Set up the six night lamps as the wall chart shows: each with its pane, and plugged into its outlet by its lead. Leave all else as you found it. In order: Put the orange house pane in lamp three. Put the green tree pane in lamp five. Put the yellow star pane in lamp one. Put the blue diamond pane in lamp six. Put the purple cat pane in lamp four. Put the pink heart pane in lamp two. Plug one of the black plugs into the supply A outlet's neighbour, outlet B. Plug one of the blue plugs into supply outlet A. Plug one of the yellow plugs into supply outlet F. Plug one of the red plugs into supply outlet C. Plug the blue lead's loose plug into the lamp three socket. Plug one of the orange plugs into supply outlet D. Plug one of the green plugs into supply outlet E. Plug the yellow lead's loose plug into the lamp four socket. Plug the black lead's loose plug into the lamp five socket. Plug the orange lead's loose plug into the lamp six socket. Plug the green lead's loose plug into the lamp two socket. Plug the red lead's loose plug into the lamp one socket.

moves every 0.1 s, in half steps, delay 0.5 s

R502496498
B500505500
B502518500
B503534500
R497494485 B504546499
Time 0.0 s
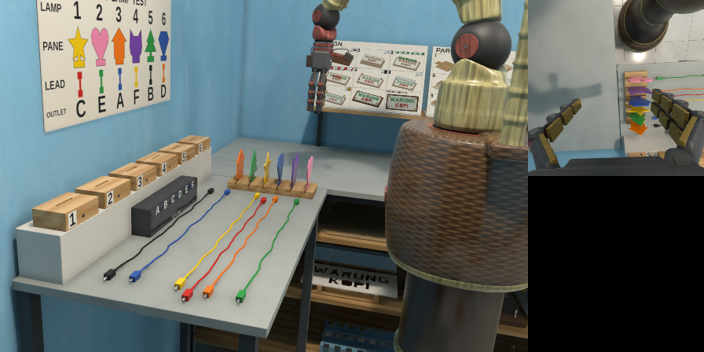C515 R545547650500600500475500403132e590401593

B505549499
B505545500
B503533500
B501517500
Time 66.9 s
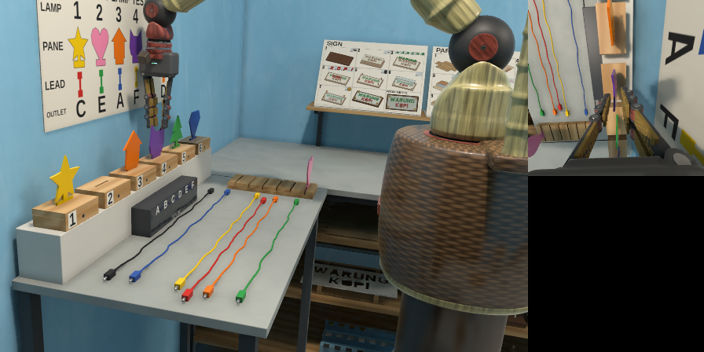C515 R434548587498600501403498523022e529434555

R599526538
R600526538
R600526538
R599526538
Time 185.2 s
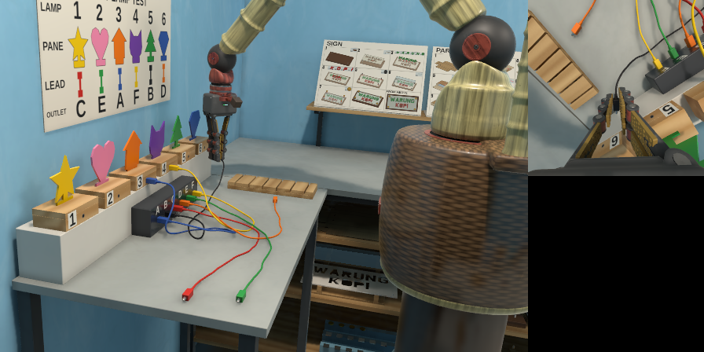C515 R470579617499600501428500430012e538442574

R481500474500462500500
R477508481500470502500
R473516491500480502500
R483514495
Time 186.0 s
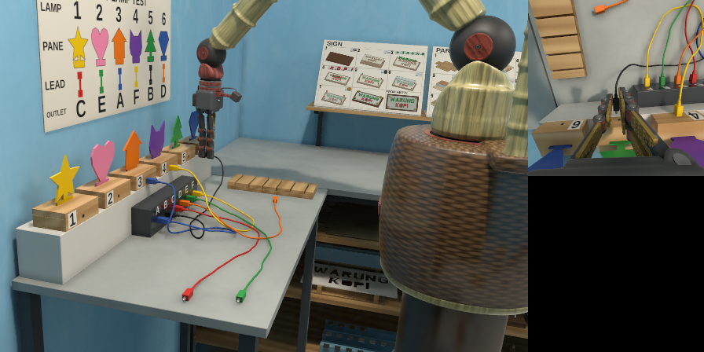C515 R462577610499600500474500403012e535441570

hold
hold
hold
R494496501
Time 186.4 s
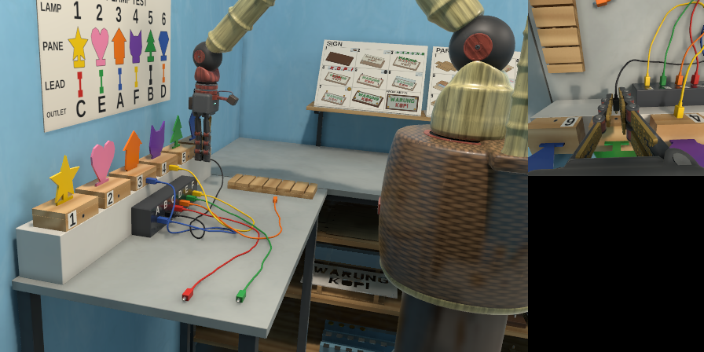C515 R461579610499600501477501403012e534443570

R487496504
R485498505
R487498504
R489496502
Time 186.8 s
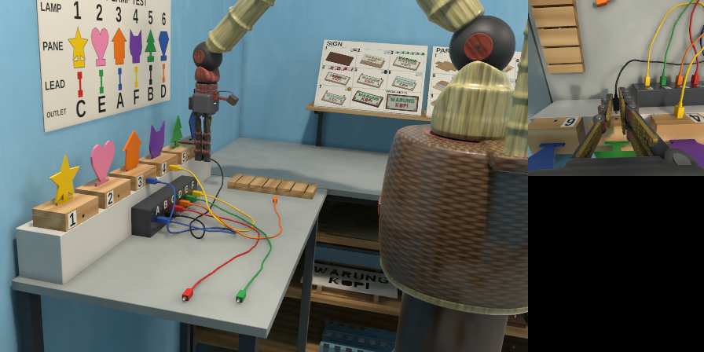C515 R461579610499600501477501403012e533443570

R487494502
R485496503
R485496503
R483496505
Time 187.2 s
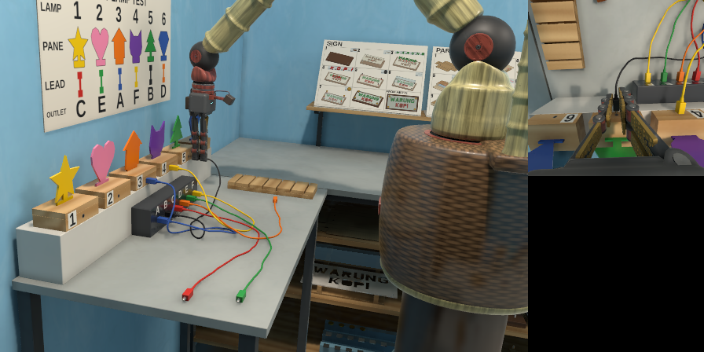C515 R458579611499600501477500403012e532445570

R481496504
R483496503
hold
hold
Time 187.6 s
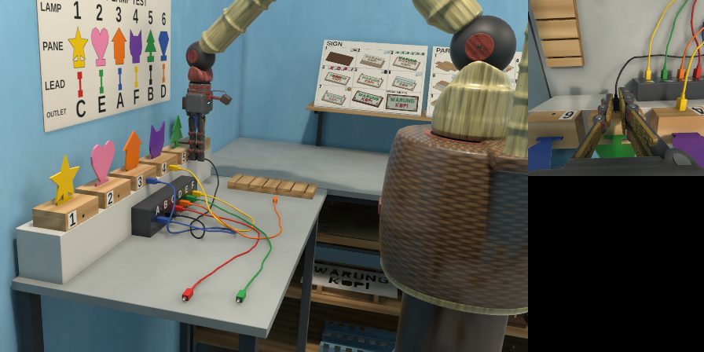C515 R456579611500600500477500403012e531447570

R491496502
R496496501
R500496500
R502496498
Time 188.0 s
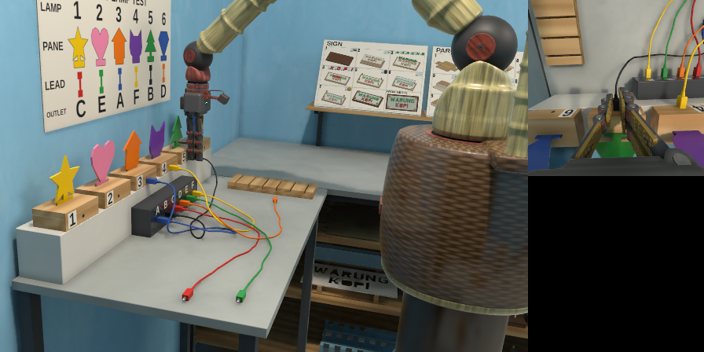C515 R455579611501600500477500403012e530449571

hold
R502496498
hold
hold
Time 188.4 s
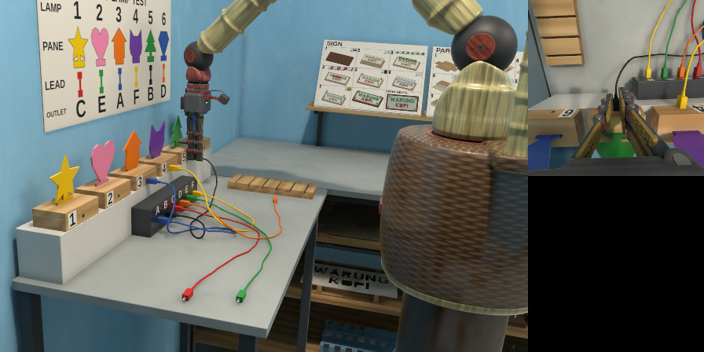C515 R455579611500600500477500403012e530449571

R502496498500500502515
R502496498500500502510
hold
hold
hold
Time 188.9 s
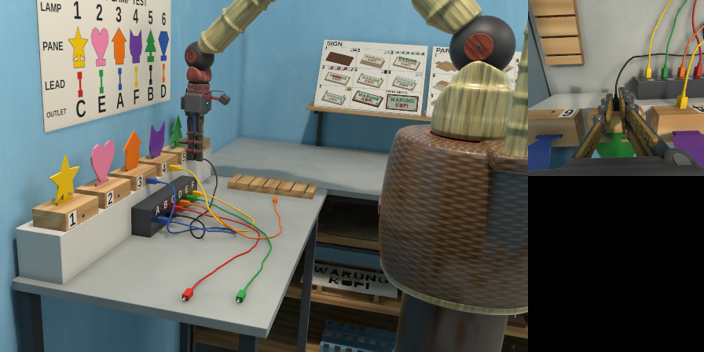C515 R455579611499600501477501403012e530448570

hold
hold
hold
hold
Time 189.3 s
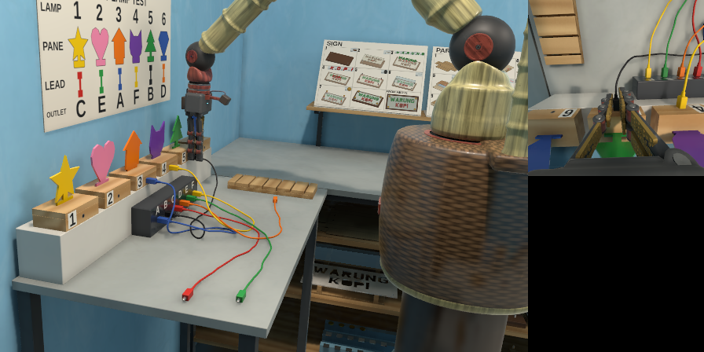C515 R455579611499600500477500403013e531447570

R502496498
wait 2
R513470496500506498500
R528446493500512498500
R545448489500522500500
R562472486500532500500
R568488485500538500500
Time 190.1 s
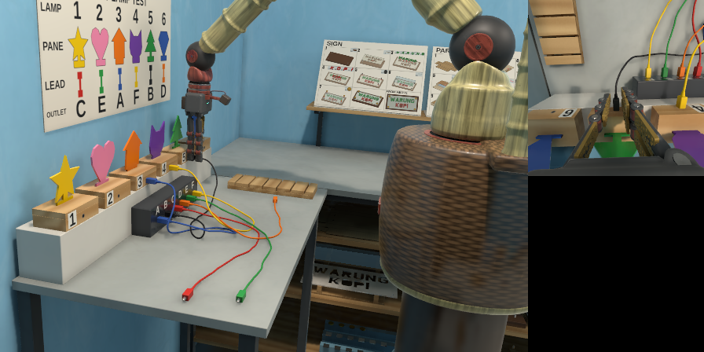C515 R455579611498600501477500403022e531447570

R568494487498540498500
R568498487498538498500
R568498487498538498500
R568496487500538500500
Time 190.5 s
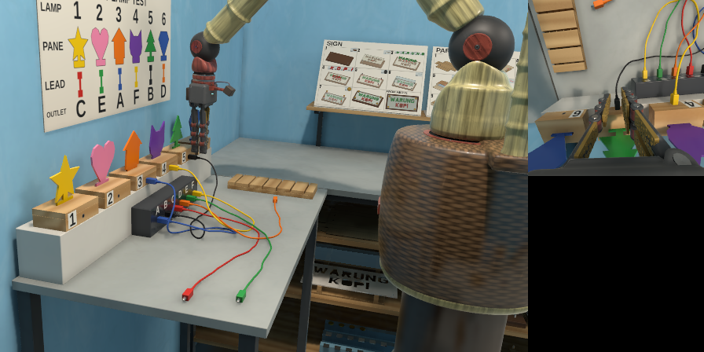C515 R460572610499600501469500405022e535439569

R570496485500540500500
R568498485500540500500
R564504486498538498500
R559512489498538498500
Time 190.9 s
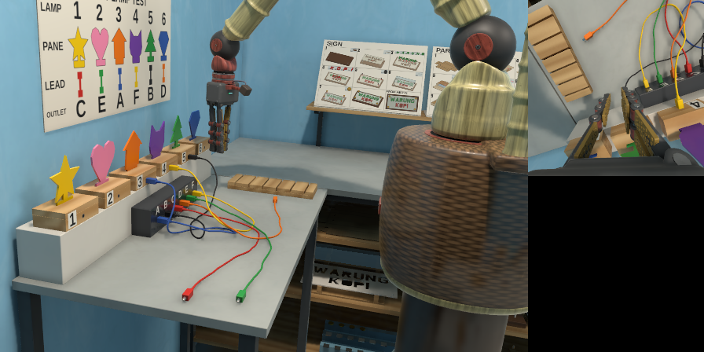C515 R474571607499600501444500417022e542431567

R557520491500538500500
R553528488500538500500
R551534488500538498500
R547540491500538498500
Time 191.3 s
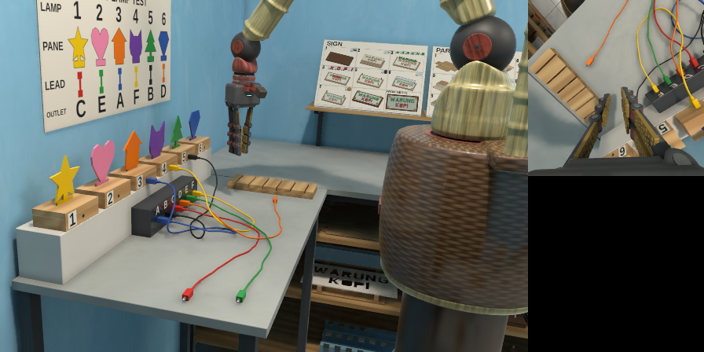C515 R488571604499600501422499437022e550425566

R542548492500538500500
R538550491500538500500
R538550491500538500500
R532540494500530500500
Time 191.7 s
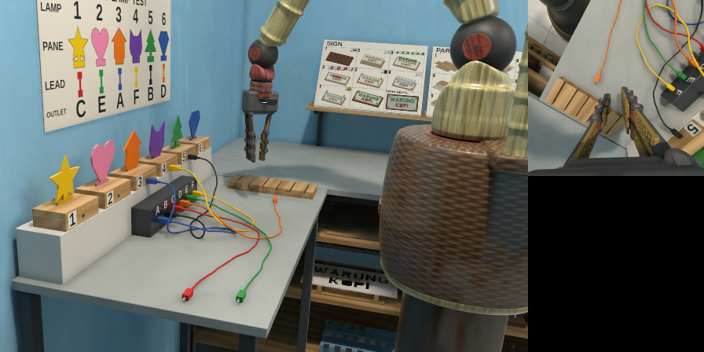C515 R500576602499600500408499461022e554423566

R524528494500522500500
R511512496502512500500
R505502497
hold
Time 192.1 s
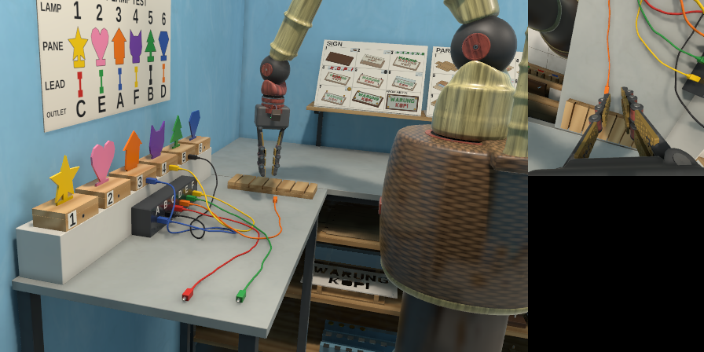C515 R510588600500600500400500492022e553429570

hold
R505520503500502502500
R509544508
R509554506498502500500
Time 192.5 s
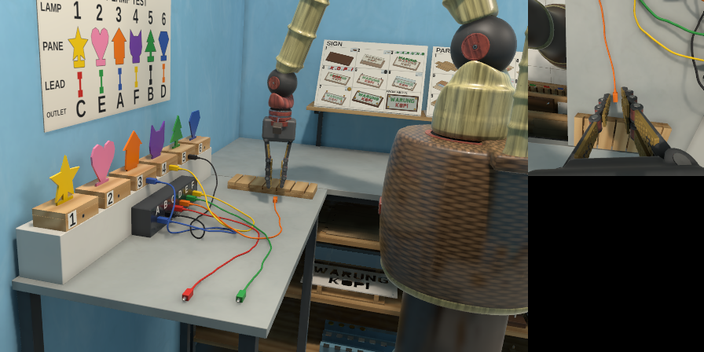C515 R513593600500600501400500506022e552431571

R504546503
R502532500
R503520496
hold
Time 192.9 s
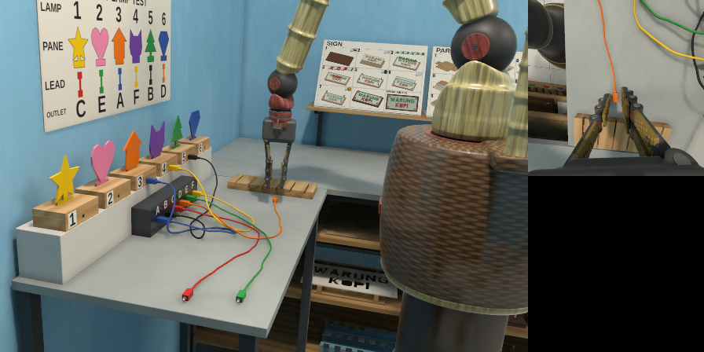C515 R514596600499600501400499507022e551434573

R503504496502500502490
R500504498500500500490
R500504498500500500478
hold
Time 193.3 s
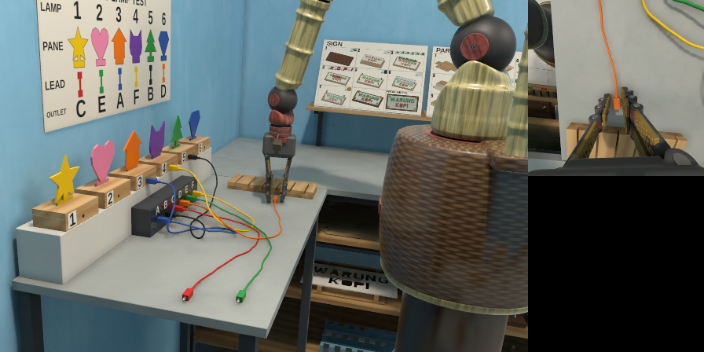C515 R514606601500600500400500507022e548441576

hold
hold
hold
hold
